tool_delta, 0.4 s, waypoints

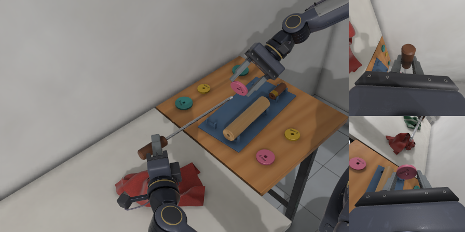R 151 686 797, -72 54 -43, -69 -64 35, 55. L -89 657 559, -13 4 99, -4 -100 3, 27. Base. Camera 869, -5 71 70, 100 7 0

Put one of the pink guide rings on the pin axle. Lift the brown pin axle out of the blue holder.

R546498501483509528490 L505504494495500502473 B500500500
